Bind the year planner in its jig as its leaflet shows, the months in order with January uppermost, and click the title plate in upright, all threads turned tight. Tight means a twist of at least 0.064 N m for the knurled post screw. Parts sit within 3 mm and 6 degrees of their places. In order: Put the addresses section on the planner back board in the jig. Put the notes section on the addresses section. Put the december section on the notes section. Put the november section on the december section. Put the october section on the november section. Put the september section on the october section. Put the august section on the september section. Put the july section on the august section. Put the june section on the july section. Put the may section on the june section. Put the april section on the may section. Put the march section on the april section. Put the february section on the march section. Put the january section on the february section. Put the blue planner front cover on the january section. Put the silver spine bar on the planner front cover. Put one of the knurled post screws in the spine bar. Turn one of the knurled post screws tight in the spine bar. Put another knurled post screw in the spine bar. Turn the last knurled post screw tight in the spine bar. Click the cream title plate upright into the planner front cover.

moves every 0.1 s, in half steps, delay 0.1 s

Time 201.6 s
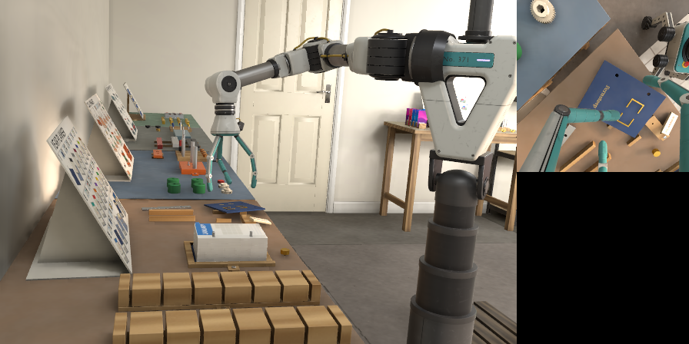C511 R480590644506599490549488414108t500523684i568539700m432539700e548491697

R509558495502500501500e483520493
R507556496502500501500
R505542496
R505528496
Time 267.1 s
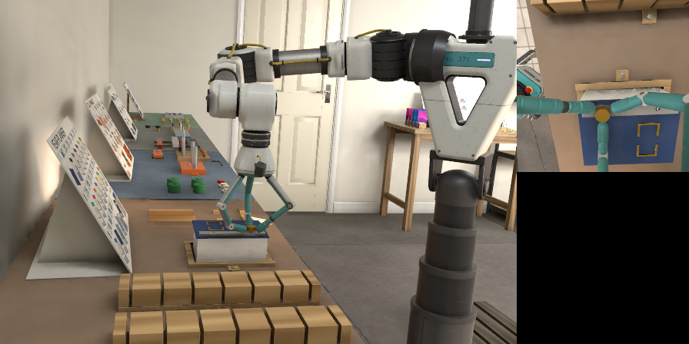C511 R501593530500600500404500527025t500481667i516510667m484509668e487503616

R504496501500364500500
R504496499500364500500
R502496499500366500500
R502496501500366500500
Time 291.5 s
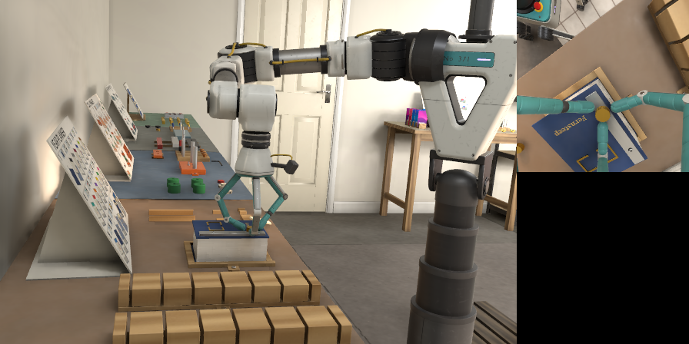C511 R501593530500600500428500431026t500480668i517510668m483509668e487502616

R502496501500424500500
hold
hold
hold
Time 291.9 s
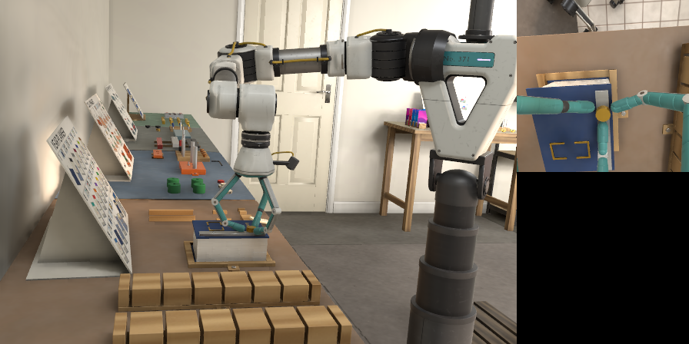C511 R501593530500600500464500407026t500480668i517510668m483509668e487502616

hold
Rt500503500i497499500m503499500
Rt500505500i496497500m504498500
Rt500505500i496497500m504498500
Rt500505500i496497500m504497500
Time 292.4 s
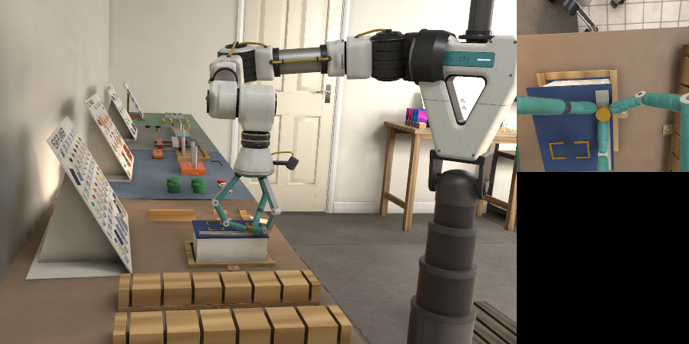C511 R501593530500600500464500407019t500484668i514508668m486508668e487502616

Rt500501500i500500499m501499500
Rt500504497i495498497m504498497
Rt500507495i491495495m508495495
Ri491495495
R502496499500506500500
R502496499500542500500m507496496
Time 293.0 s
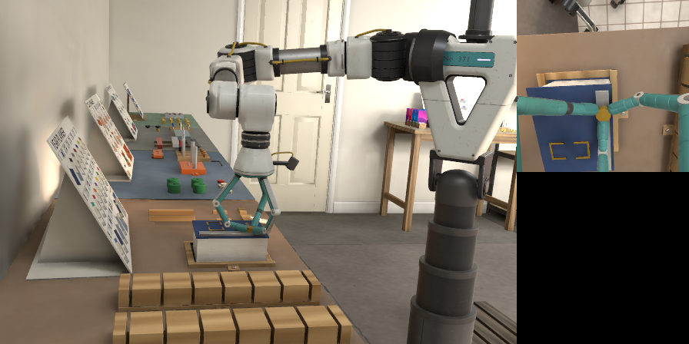C511 R501593530500600500464500407015t500487667i513507667m488507667e487502616

R504496499500584500500
R504496499500616500500e500496500
R504496499500630500500m508496496
R502496499500634500500t500507496i491494495m509495495
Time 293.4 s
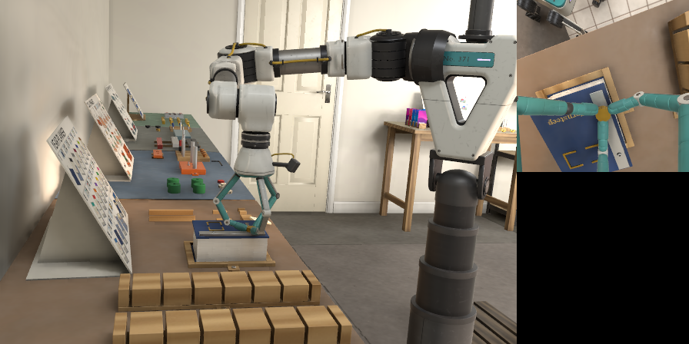C511 R501594530500600500432500426015t500487667i513507667m488507667e487502616

R502496499500636500500t500508495i490494494m510494494
R502496499500636500500t500509495i489494494m511494494
R502496499501636502500
R502496499501636502500
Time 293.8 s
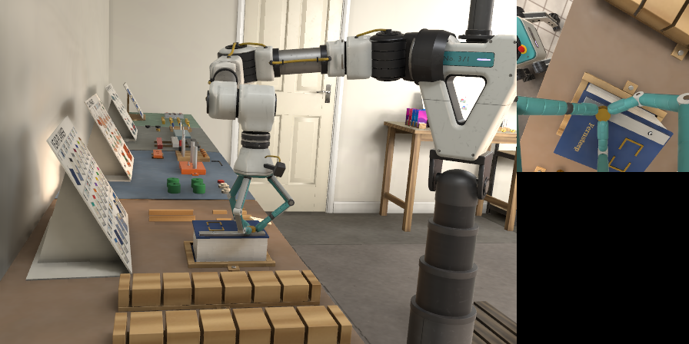C511 R501594530500600499400500495015t500487667i512507667m488507667e487502616

R502496499500636500500
R502496499500636500500e500498500
R502496499500636500500
R502496499500636500500
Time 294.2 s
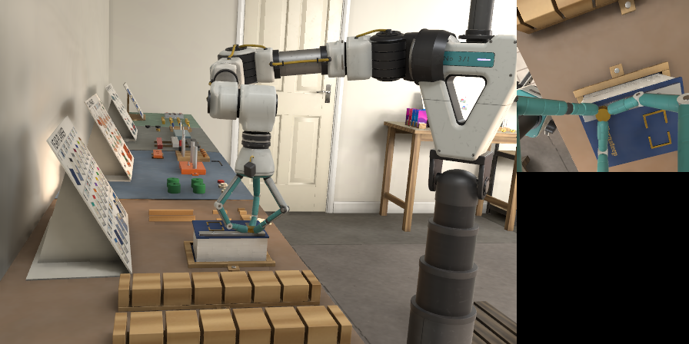C511 R501594530500600500425500566015t500487667i512507667m488507667e488503616

R502496499500636500500
R502496501500636500500
R502496501500636500500
R502496501500636500500
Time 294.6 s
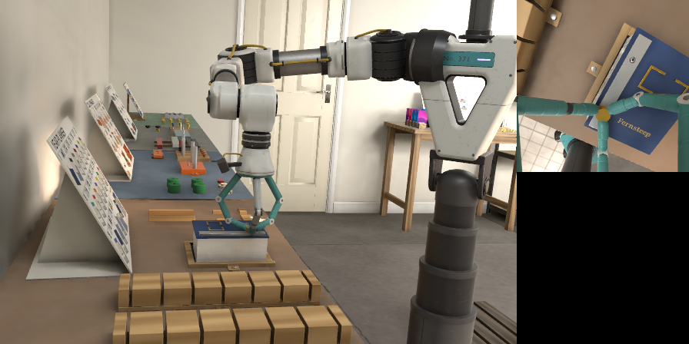C511 R501594530500600500494500600015t500487667i512507667m488507667e488504616

R504496501500636500500e501502502
R504496501500636500500
R504496501500636500500
R504496501500636500500
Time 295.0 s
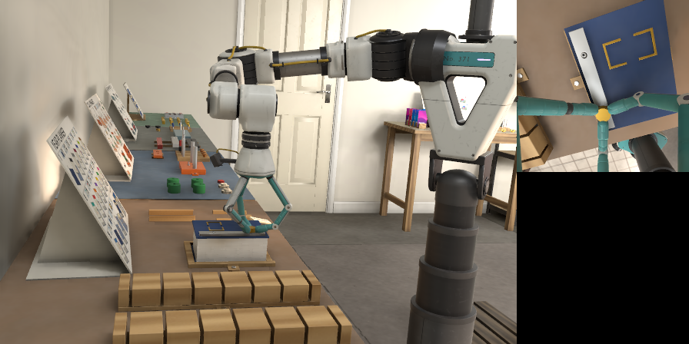C511 R501594530500600500566500575015t500487667i513507667m488507667e488504616

R504496501500636500500
R504496501500636500500e501500502
R504496501500636500500t500507496i490496494m508494494
R504496501500636500500t500508496i488496494m509493494
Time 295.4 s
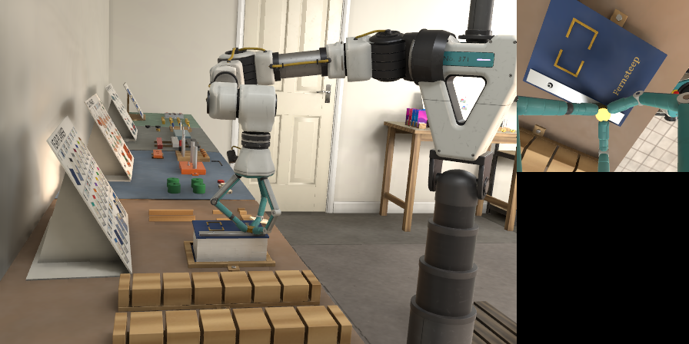C511 R501594530500600500600500507015t500487667i513506667m489508667e488505616

R504496501500628500500i486497493m508491493
R504496501500592500500t500509495
R504496501501552502500i485500493m507489493
Rm507487493
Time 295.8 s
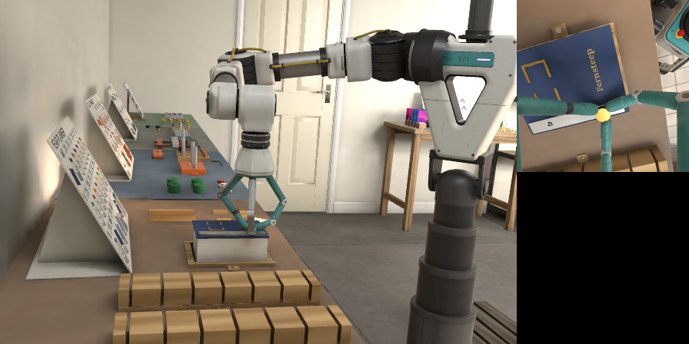C511 R501594530501600500580499440015t500486667i514503667m491511667e488506617

hold
Ri485502494m506485493
hold
Rt500504498i493500497m504493497
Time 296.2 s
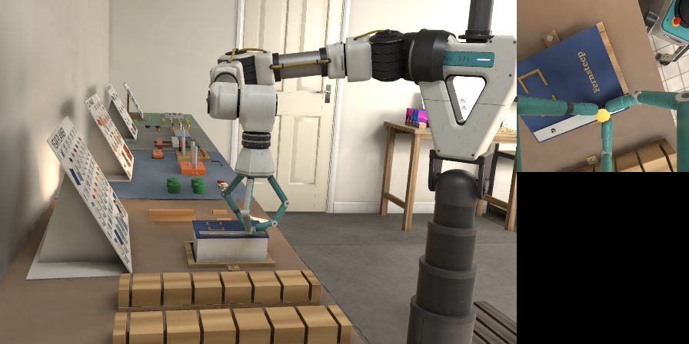C511 R501594530500600500575500434015t500486667i514503667m491512667e488506617

Rt500501500i501498500m501500500
Rt500499500i502498500m499501500
Rt500499500i502499500m498501500
Rt500498499i502501500m497501500
Rt500498499i502501500m497502500
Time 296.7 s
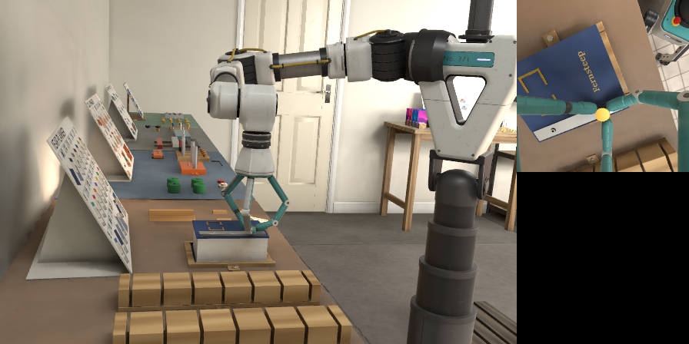C511 R501593530500600500575500433019t500484668i515504667m490512667e488506616

Rt500492500i506505500m492502500
Rt500493500i505506500m492500500
Rt500496500i503506500m494499500
Rm497498500
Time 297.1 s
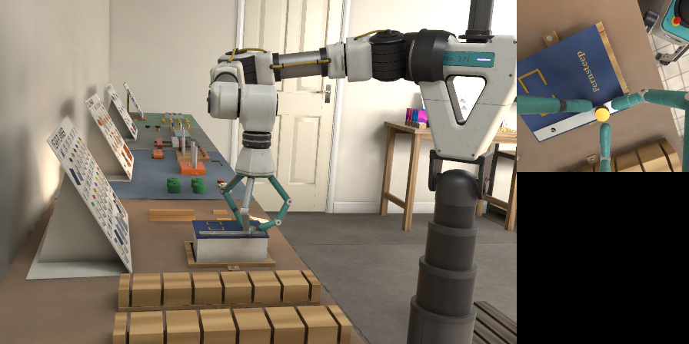C511 R501593530500600500574500433033t500476667i521509667m482513667e488506616

R500484506500492500500
R499460517500480500500
R496450535500462500500
R491462553500444500500
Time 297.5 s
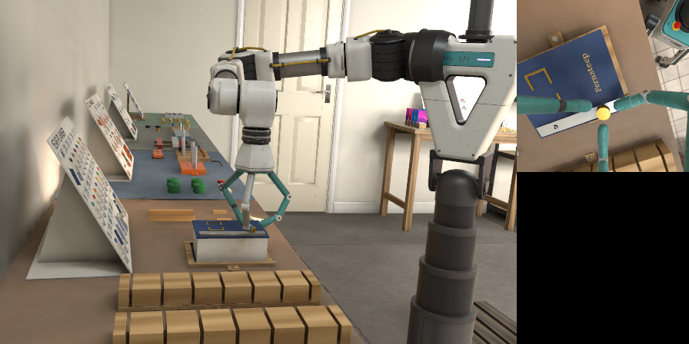C511 R501590531500600500579500438034t500477667i521511668m480512667e488505618

R490484564500430500500
R488500571500422500500
R488506571500418500500
R487506573500418500500
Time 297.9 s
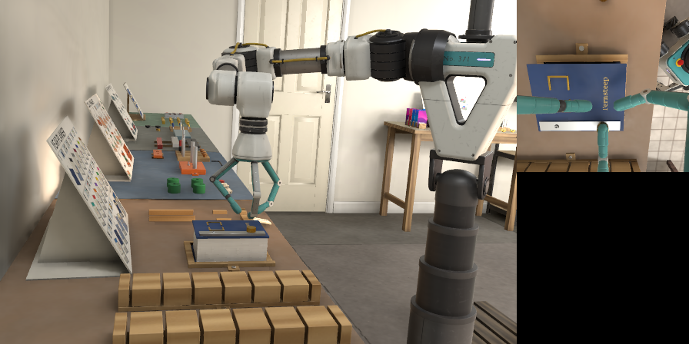C511 R498588542500600500596500473034t500477667i521511668m480512667e489502628

R489506572500418500500
R489506572500418500500
R489508572500418500500
R488508571500418500500
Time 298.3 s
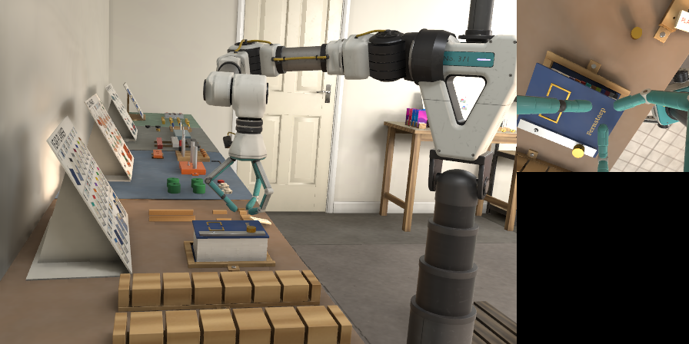C511 R496589554500600499598500520034t500477667i521511668m480512667e492499640

R489508572500418500500
R488506571500418500500
R489506572500420500500
R489506572500420500500
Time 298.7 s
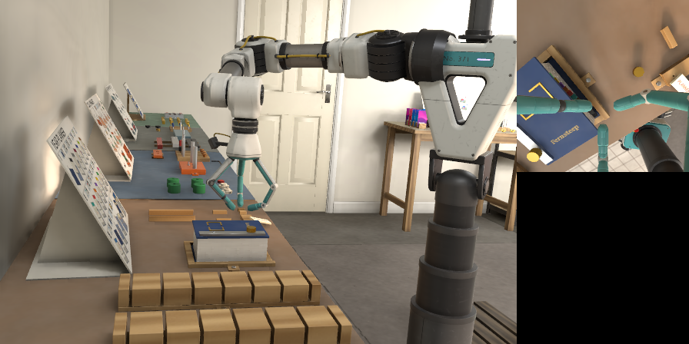C511 R494591566500600499578500563034t500477667i521511668m480512667e497496650

R489508572500418500500
R489508572501418502500
R490516568501422502500e532480549
R491526559500432500500e525490540
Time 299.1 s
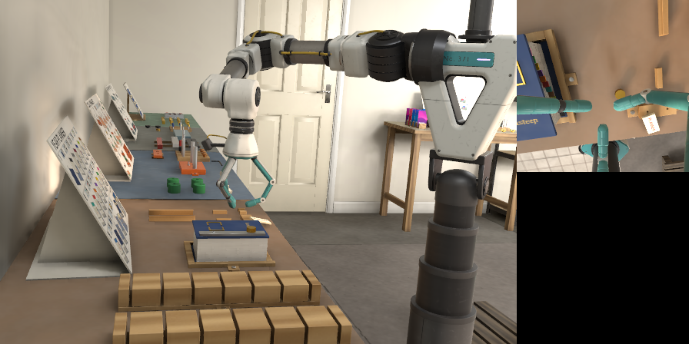C511 R491593578500600500541500591034t500477667i521511668m480512667e502491660

R493530544500448500500
R496520526
hold
hold
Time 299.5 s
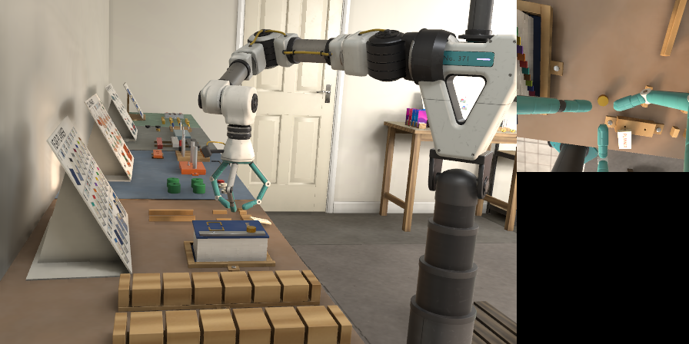C511 R490597585500600500515500599034t500477667i521511668m480512667e505490665

hold
hold
R504522499
R506544498
R506560498
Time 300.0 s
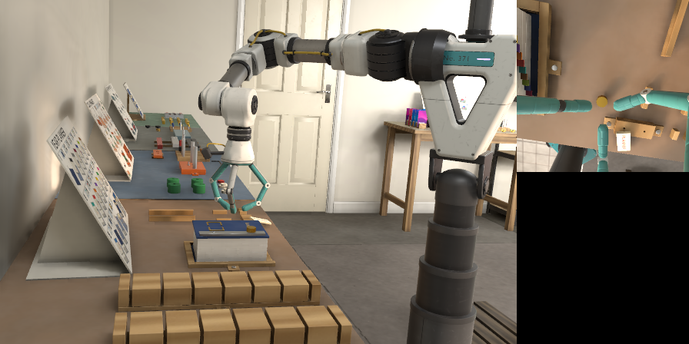C511 R490599585500600500514500599034t500477667i521511668m480512667e505490665

R504556499
R504542501
R504528501
hold
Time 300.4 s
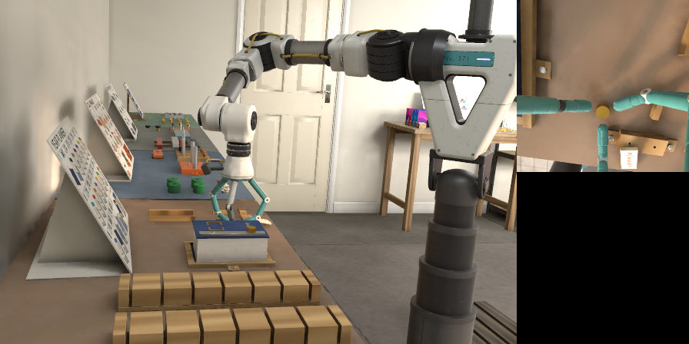C511 R490608585500600500514500599034t500477667i521511668m480512667e503492662

hold
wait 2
Rt500502500i497499500m502499500
Rt500504500i495498500m504497500
Rt500504500
